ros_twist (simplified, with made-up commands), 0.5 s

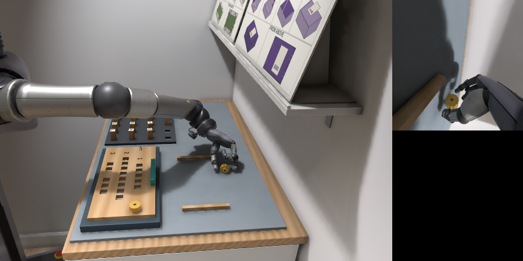R 628 -319 26, -24 -69 -68, 94 -33 0, 26, tips 13 12 105, 13 66 105, 5 37 62, -8 34 55. Base. Camera 250 -996 552, 34 82 -47, 93 -37 3

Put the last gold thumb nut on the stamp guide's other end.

twist: {linear: {x: -0.005, y: 0.003, z: 0.001}, angular: {x: 0.00, y: 0.00, z: 0.03}}
gripper: {position: 0.015}
thumb: {thumb_x: 0.000, thumb_y: 0.015, thumb_z: -0.001}
index: {index_x: 0.000, index_y: -0.017, index_z: 0.000}
middle: {middle_x: 0.000, middle_y: 0.000, middle_z: 0.000}
ring: {ring_x: 0.000, ring_y: 0.000, ring_z: 0.000}
cmd_vel: {linear: {x: 0.000, y: 0.000}, angular: {z: 0.000}}
